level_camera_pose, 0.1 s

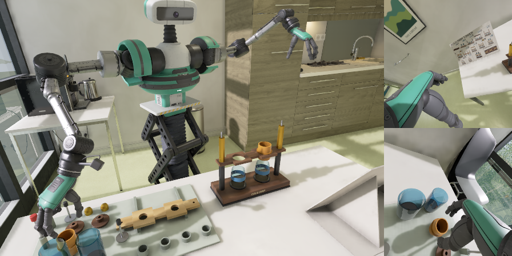R -380 456 455, 0 100 1, -53 1 -85, 60, tips 15 9 124, 24 84 126, 7 85 125, -10 40 66, -22 39 60. L 520 104 1096, 0 100 0, -61 0 79, 96, tips 15 12 123, 21 -106 124, 4 -106 125, -13 -107 122, -28 -104 102. Base. Camera 1309, -2 38 92, 100 5 0
R405614364500600501447501415060t500500500i500500500m500500500r500500500l500500500 L630526524500600500439500579096t500500500i500500500m500500500r500500500l500500500 B500500500

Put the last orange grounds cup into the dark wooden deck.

R402618363500600501448501415060i500501500
